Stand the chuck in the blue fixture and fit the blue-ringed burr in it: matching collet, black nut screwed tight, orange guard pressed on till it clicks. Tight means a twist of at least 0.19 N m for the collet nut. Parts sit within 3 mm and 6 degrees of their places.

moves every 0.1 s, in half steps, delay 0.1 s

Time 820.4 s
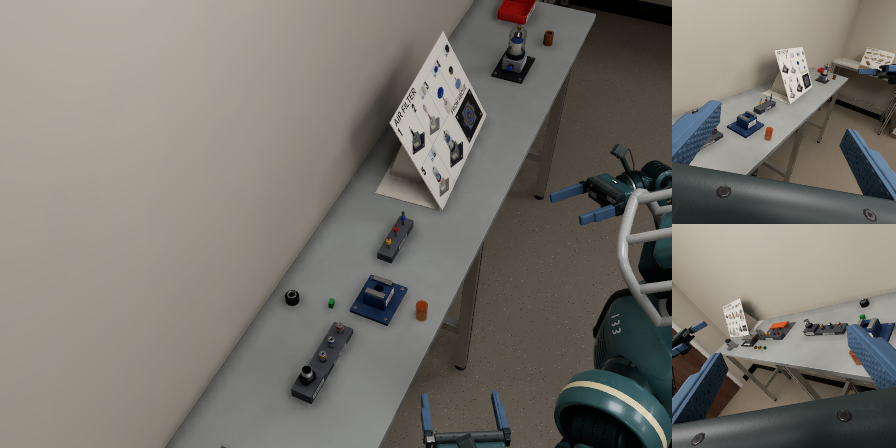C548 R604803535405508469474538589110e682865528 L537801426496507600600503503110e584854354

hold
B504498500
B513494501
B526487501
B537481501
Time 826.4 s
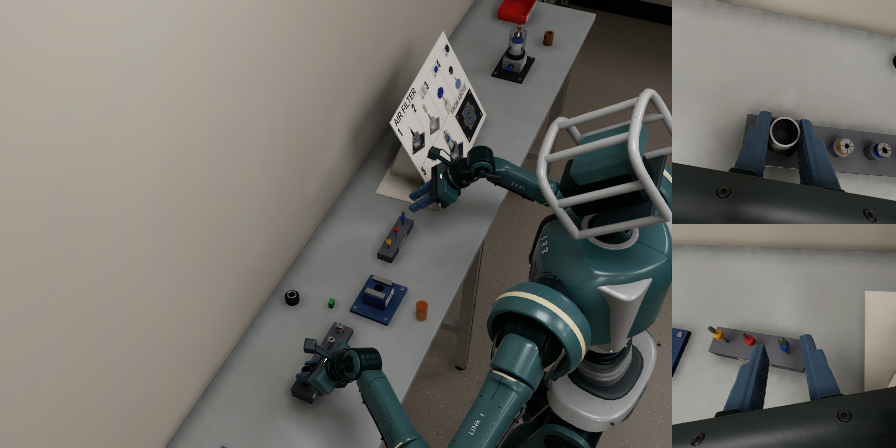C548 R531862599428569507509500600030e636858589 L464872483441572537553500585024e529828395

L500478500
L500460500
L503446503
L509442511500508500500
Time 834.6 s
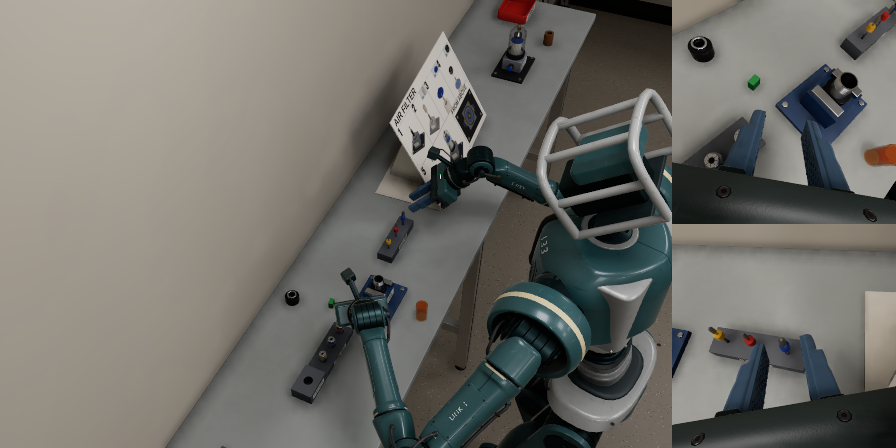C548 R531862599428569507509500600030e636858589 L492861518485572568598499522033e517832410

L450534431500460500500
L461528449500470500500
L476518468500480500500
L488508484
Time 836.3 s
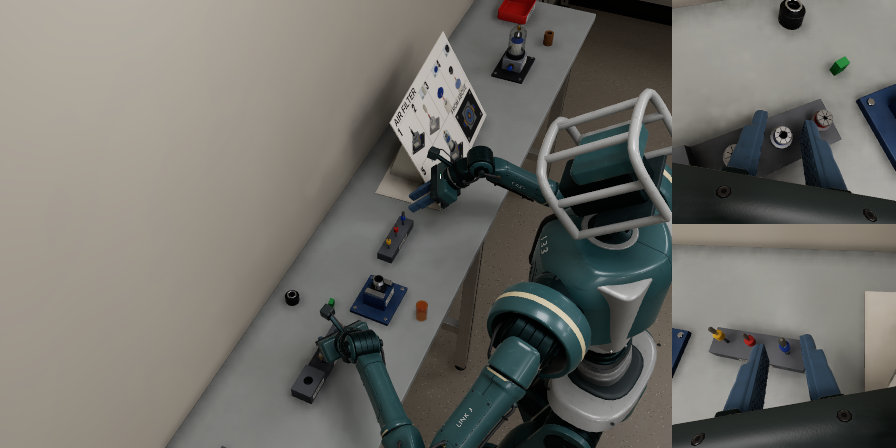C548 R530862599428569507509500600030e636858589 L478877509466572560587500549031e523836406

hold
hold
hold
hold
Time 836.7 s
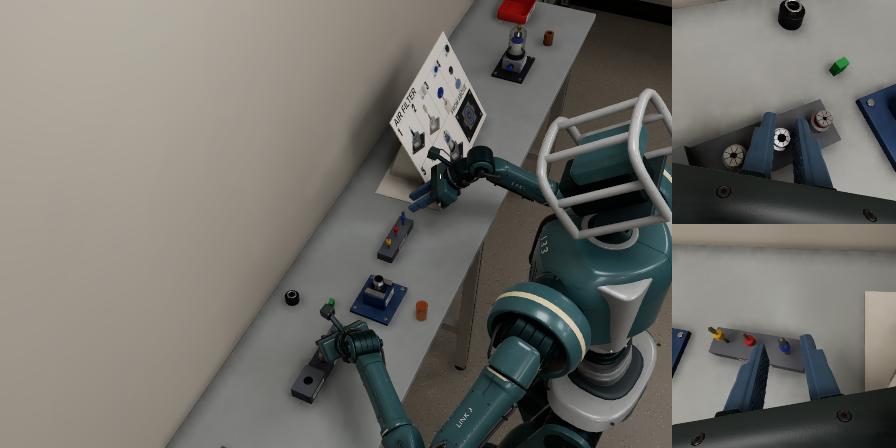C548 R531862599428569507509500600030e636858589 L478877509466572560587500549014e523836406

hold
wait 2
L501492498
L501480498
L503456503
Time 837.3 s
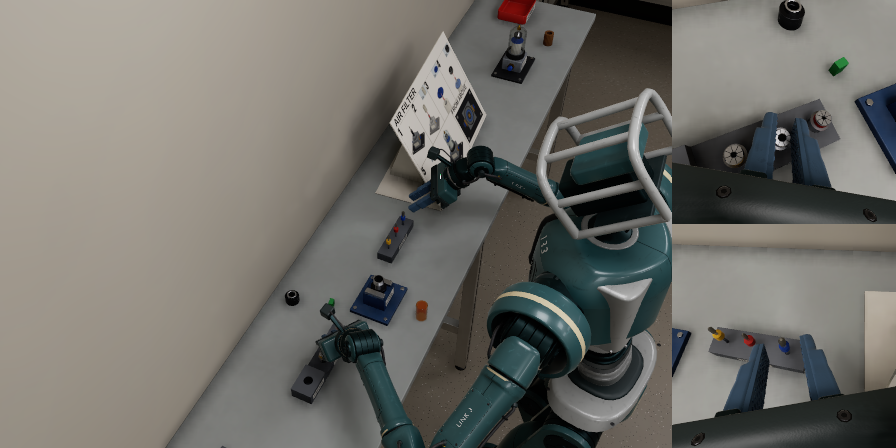C548 R530862599428569507509500600030e636858589 L478876509466572560587500549014e523836406

L510438509500504500500
L531436522500512500500
L555444540500520500500
L574456554500528500500
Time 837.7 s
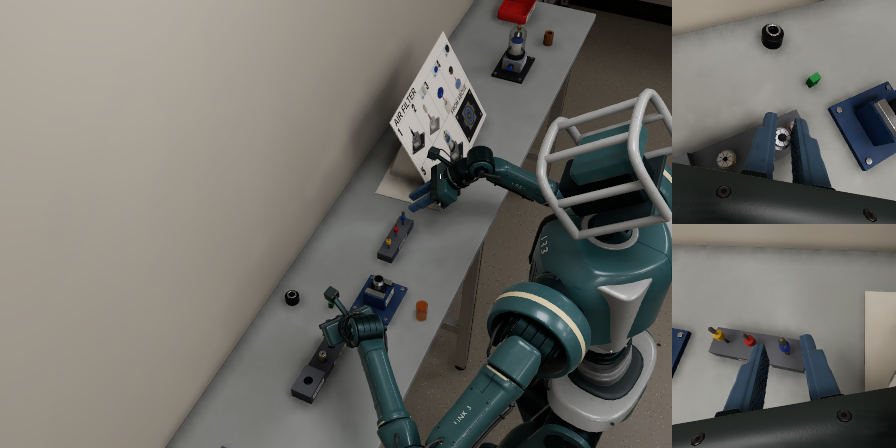C548 R530862599428569507509500600030e636858589 L482863513469572562590501544014e520832406

L582464560500532500500
L586466561500534500500
L583468558500532500500
L566476545500524500500
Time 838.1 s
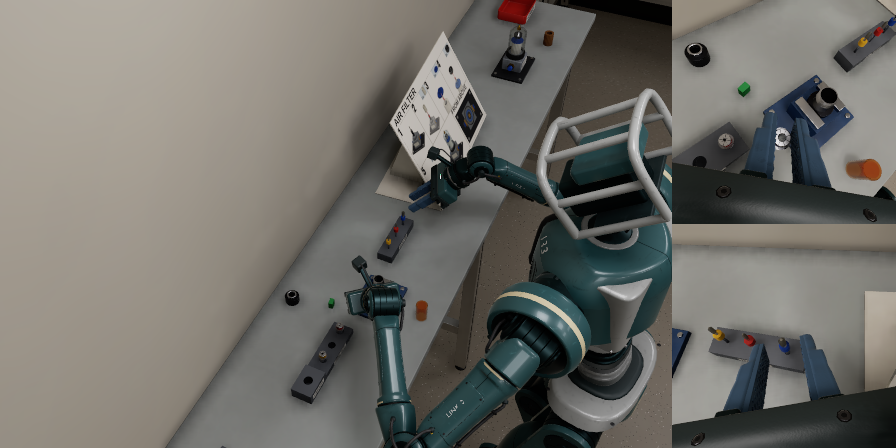C548 R531862599428569507509500600030e636858589 L503854527487573568598501519014e515838419

L543484530501516498500
L521492515501510498500
hold
L500500500
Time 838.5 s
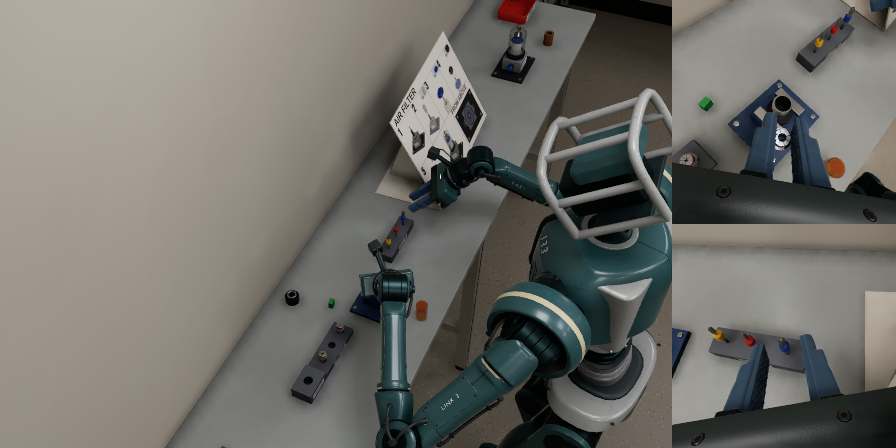C548 R530862599428569507509500600030e636858589 L508852531493573568599500511014e514839423

hold
L499500502
L498500514
L496500528
L494502546
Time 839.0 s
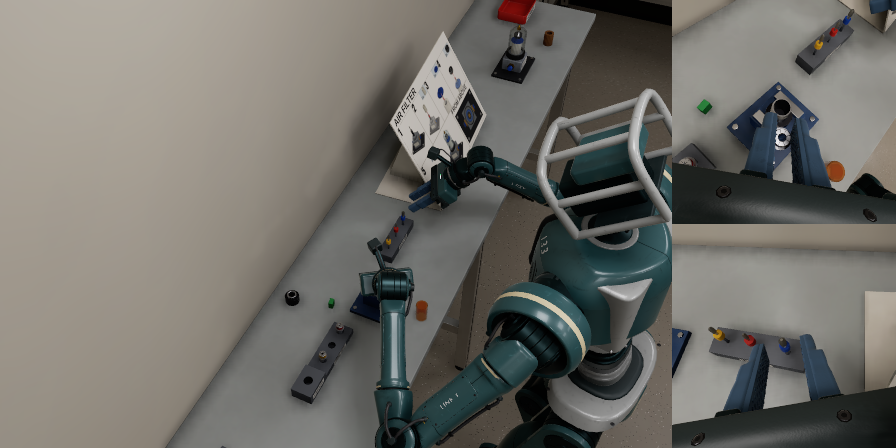C548 R531862599428569507509500600030e636858589 L508852533493572569599500511014e514840425

L491504556
L492510546
L496520526
L499528510
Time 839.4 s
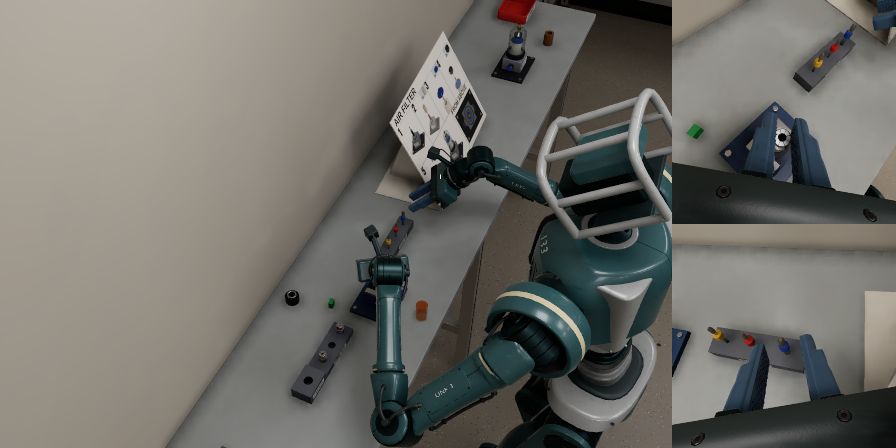C548 R531862599428569507509500600030e636858589 L507854543493573568599500511014e512843436

L499534502
L500532500
L500526500
L500516500
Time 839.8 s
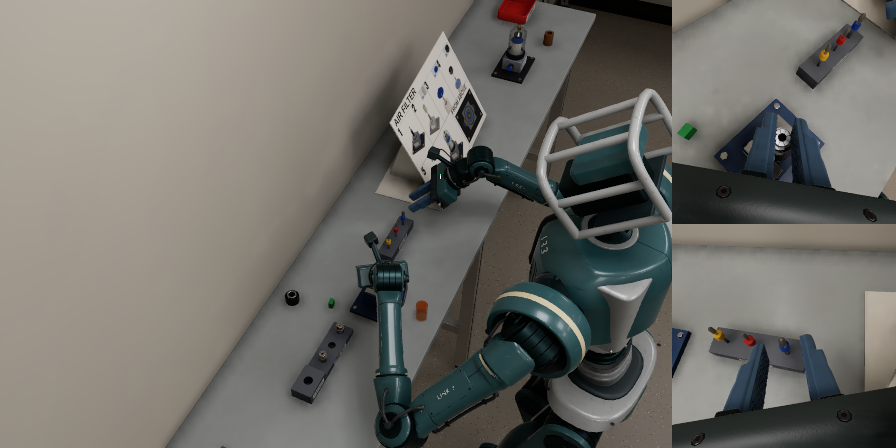C548 R530862599428569507509500600030e636858589 L507861544493573568599500511014e514845436

L498510499
L498504501
hold
hold
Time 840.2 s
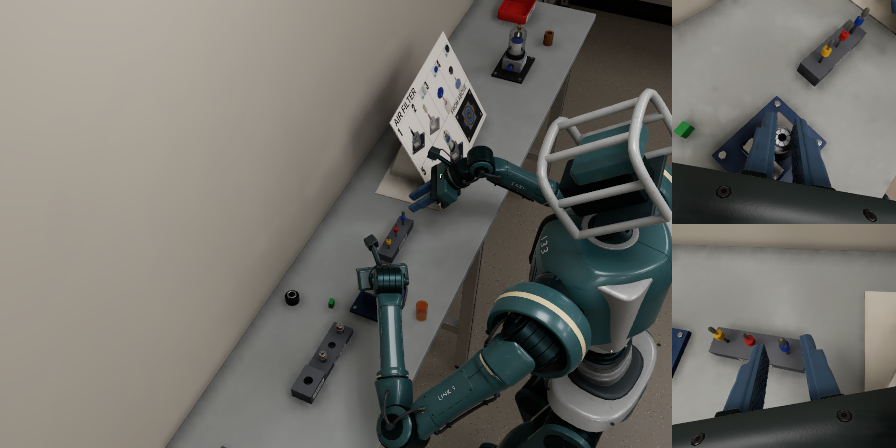C548 R531862599428569507509500600030e636858589 L507863544493573568599500511014e515846435

R494506500 L498500499500498500514
R488516498
R480528498
R474536496498502499500 L502500501
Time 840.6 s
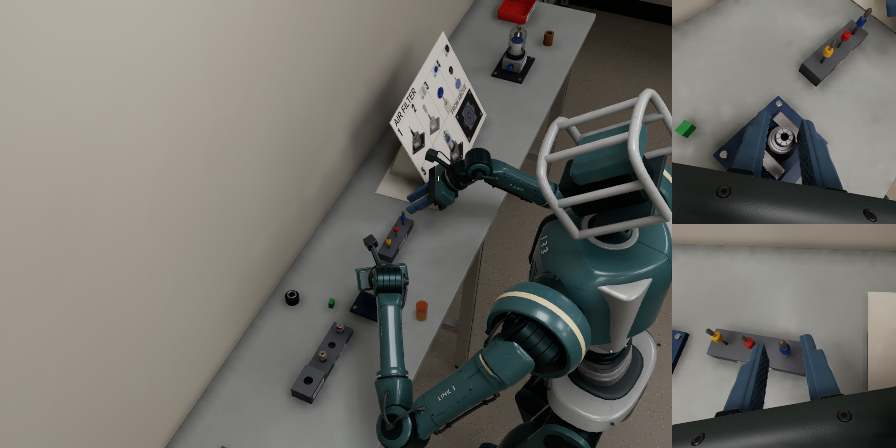C548 R528865599428569507509500600030e635859588 L506863544492573568599500511028e515846435

R475536499
R484530499
R492522500
R498512499
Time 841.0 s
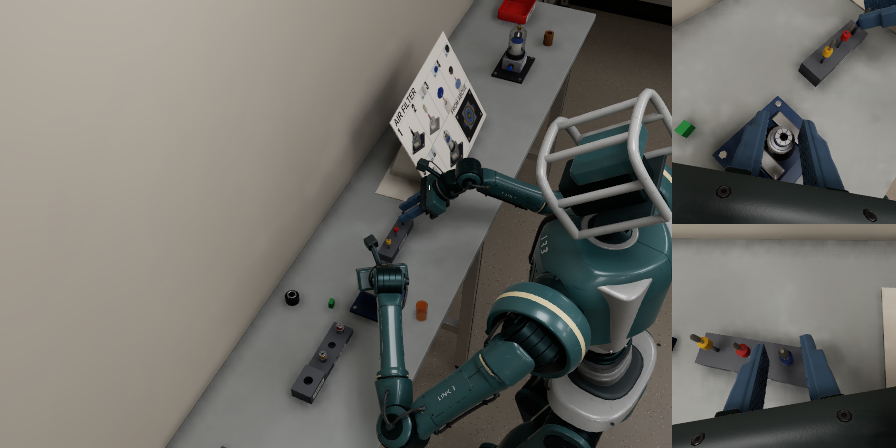C548 R524871598428569507510500600030e633860586 L507863544492573568599500511028e515846435

R500506500
hold
hold
R500500500500500500470
hold
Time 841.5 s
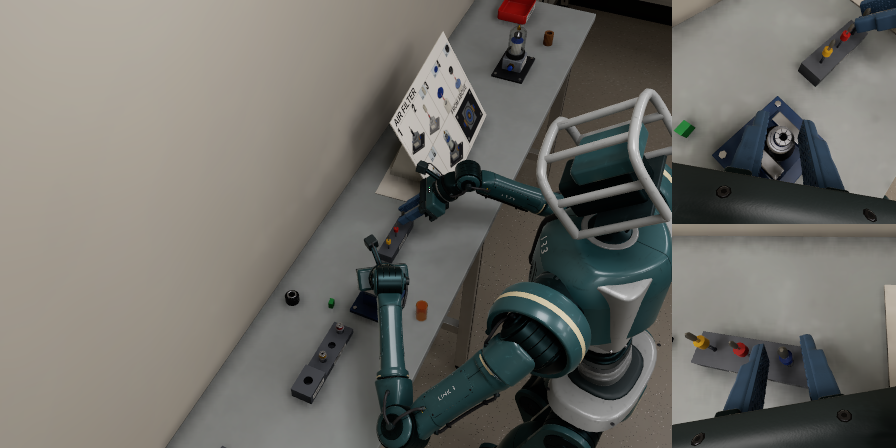C548 R524873598428569507510500599030e633861585 L507863544492573568599500511028e515846435

hold
hold
hold
hold
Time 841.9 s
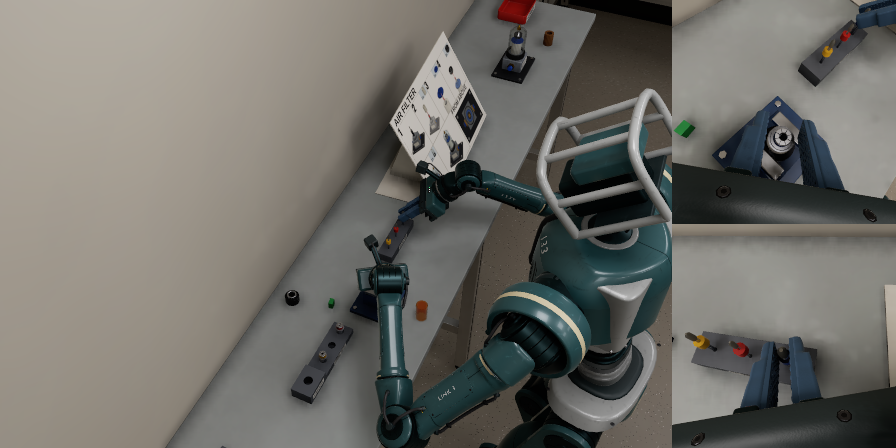C548 R524873598428569507510500599011e633861585 L507863544492573568599500511028e515846435

hold
hold
R500490500 L501496498
R500476500 L500488494500500500505
R501454498500498500500 L498474485
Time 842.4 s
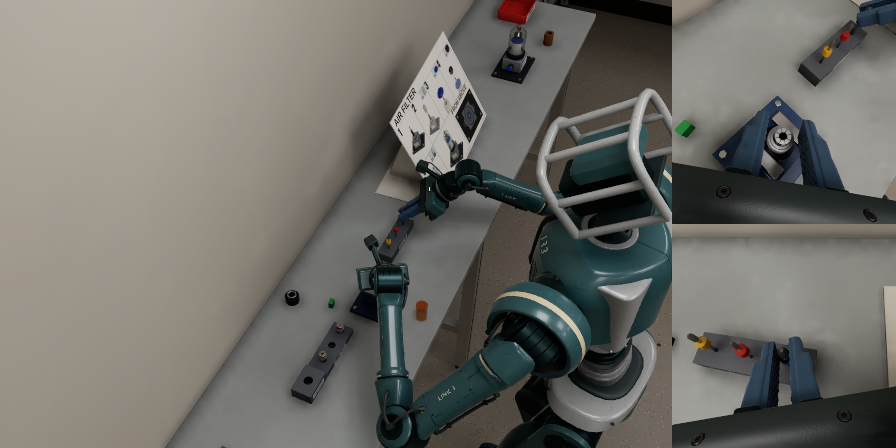C548 R524870598428569507510500599011e632860586 L507861543492573568599500511033e515846435

R499438489500496500500 L492466477502498501510
R493438460500486500500 L471470477502492501500
R488446429500476500500 L448482480500486500511
R486458408500468500500e466494496 L423500491500480500500
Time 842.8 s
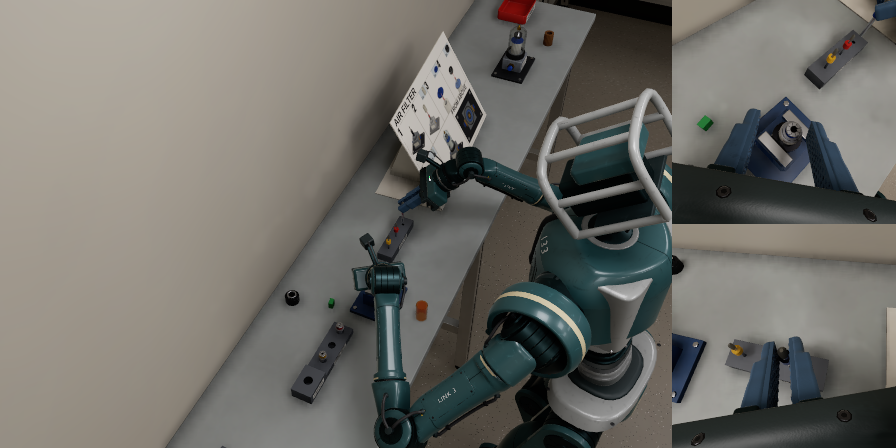C548 R523859592428569502503500600011e629857589 L502856539489572569599500516048e513843432

R486466395500462500500e461496490 L408514501502476501503
R483470388500460500500 L402522506502476501500
R483472388500460500500 L400526505502474501500
R485472391500462500500 L402534506502474501500
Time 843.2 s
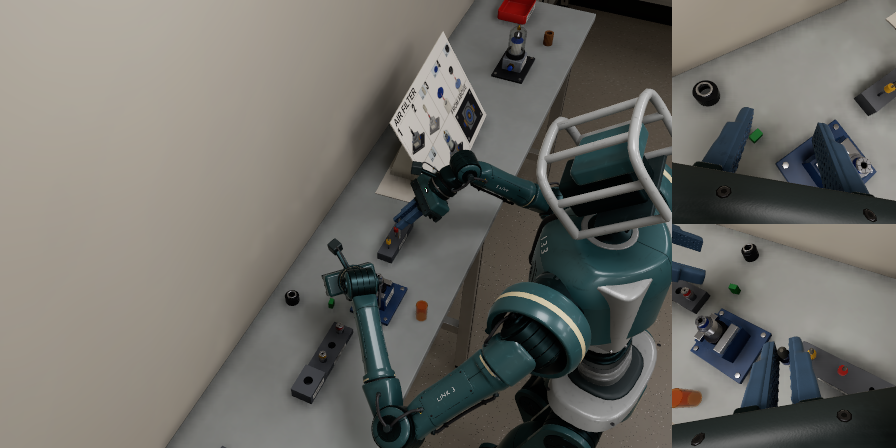C548 R519851569430569482475500597011e620856587 L482859539477571566595500532055e512842433

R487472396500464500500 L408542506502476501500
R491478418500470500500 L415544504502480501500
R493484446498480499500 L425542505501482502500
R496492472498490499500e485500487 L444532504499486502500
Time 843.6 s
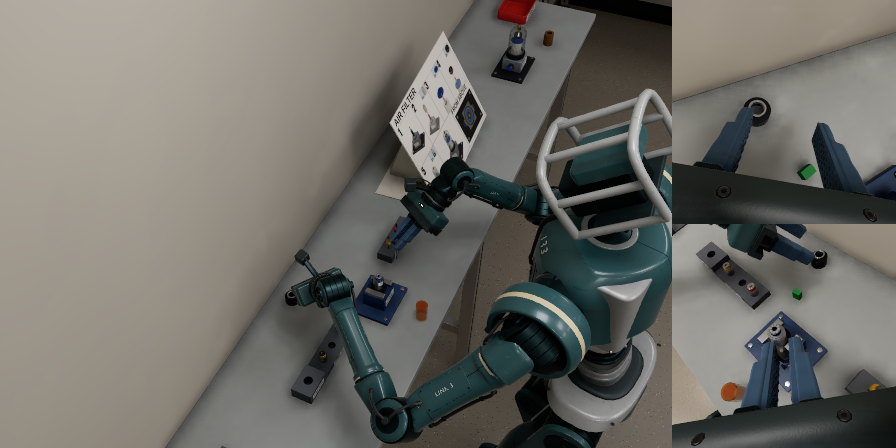C548 R517846550436569466452500588011e610853585 L463868540467571562588499548055e512844439

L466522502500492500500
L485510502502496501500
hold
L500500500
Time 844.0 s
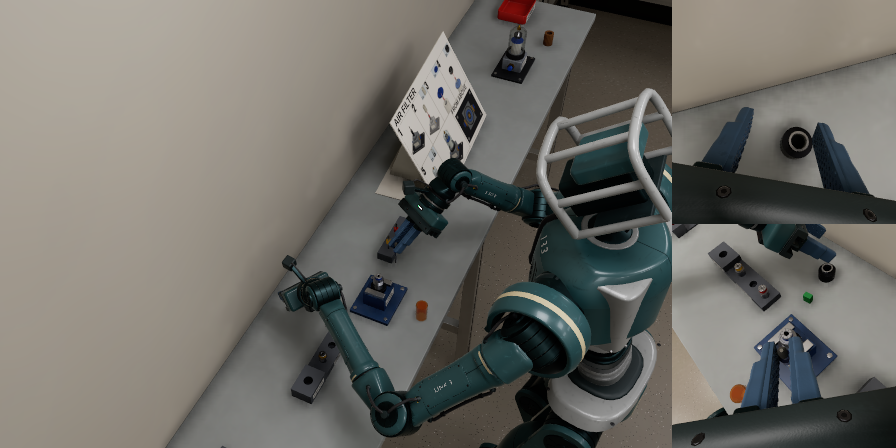C548 R516845547437569463450501587011e608853583 L456872541463570561585499553055e512845442

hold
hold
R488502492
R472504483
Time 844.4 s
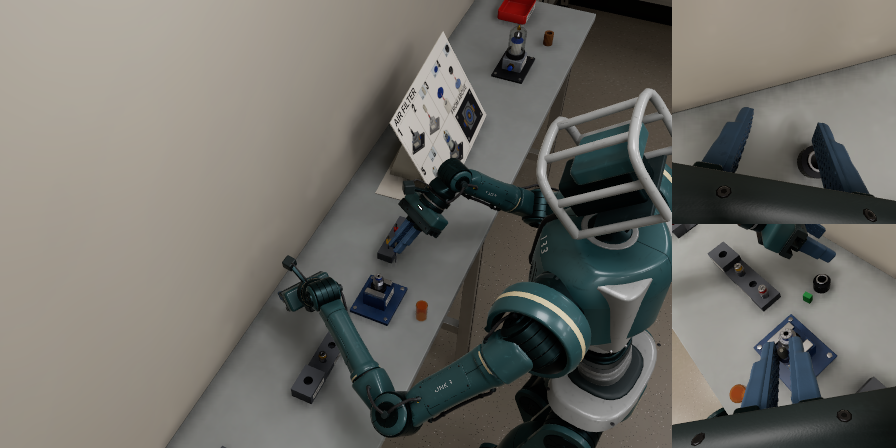C548 R516845547437569464450501587011e608853583 L456872541463570561585500553055e512845442

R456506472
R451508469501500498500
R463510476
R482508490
